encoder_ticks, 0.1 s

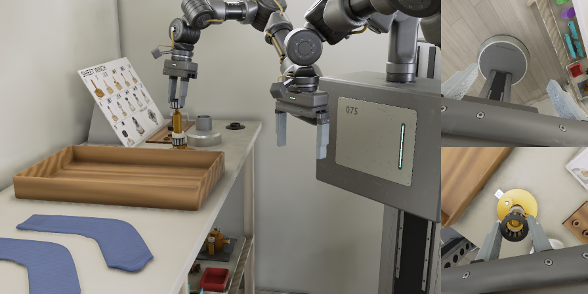R joints 26 133 -25 106 -71 39 -90, 276 -629 179, 20 3 -98, 13 -99 0, 40. L joints 144 -3 -95 113 -56 45 -143, 314 -43 169, 0 0 -100, 0 -100 0, 110. Torso joints 564. Base. Camera 1045 721 468, -55 -79 -27, -82 57 -2
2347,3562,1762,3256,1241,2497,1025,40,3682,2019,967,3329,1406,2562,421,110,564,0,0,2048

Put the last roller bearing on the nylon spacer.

2362,3548,1745,3272,1246,2476,1033,1,3682,2019,967,3329,1406,2562,421,110,564,0,0,2048
